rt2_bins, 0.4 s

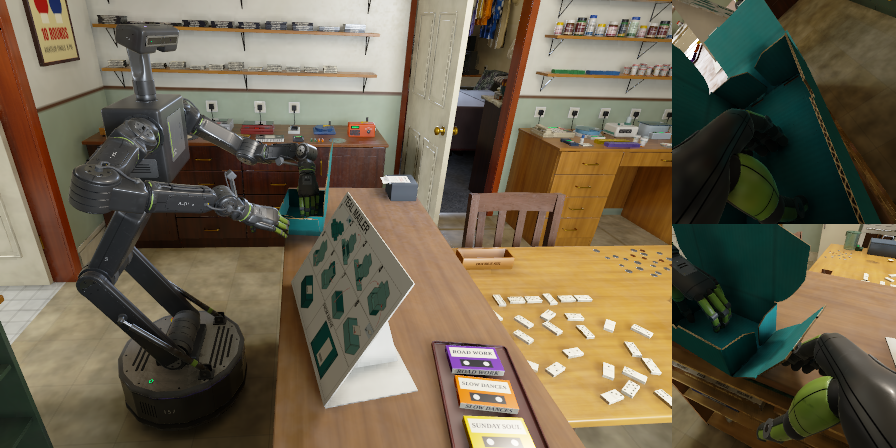R 406 -262 958, -2 56 -83, 99 9 5, 73, tips 15 6 127, 20 93 127, 4 95 125, -12 99 121, -28 99 105. L 523 -13 897, 1 0 -100, -2 100 0, 62, tips 15 -10 124, 21 -86 125, 4 -87 125, -13 -88 122, -27 -89 109. Base. Camera 503 -1401 1538, 9 89 -44, 100 -9 3

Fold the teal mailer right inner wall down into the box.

0 144 129 137 106 108 179 136 128 129 126 128 123 127 128 122 128 128 121 128 129 122 130 128 128 128 128 128 128 82 128 128 128 128 128 128 128 128 128 128 128 128 128 128 128 128 128 128
